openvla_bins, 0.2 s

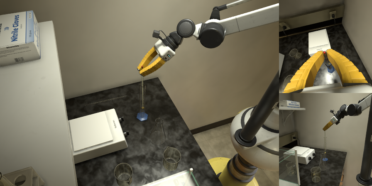R 5 -91 956, -69 62 36, -29 -70 66, 7. Camera 1860, 0 -69 -73

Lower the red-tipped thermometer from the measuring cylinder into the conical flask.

128 103 102 128 128 128 5
